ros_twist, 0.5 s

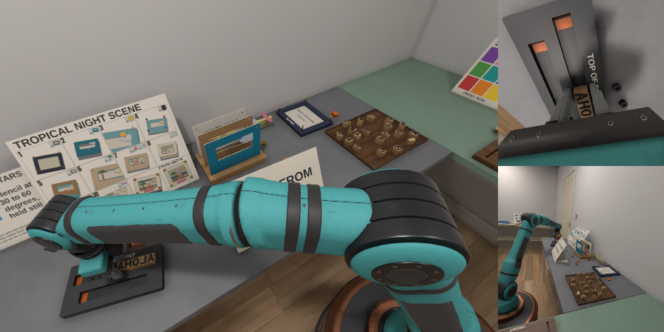R 656 594 31, 0 0 -100, 93 -37 0, 34. Base. Camera 253 432 632, 57 -37 -73, -59 -80 -6

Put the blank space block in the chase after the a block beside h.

twist: {linear: {x: -0.012, y: -0.031, z: 0.034}, angular: {x: 0.00, y: 0.00, z: -0.04}}
gripper: {position: 0.033}
cmd_vel: {linear: {x: 0.000, y: 0.000}, angular: {z: 0.000}}
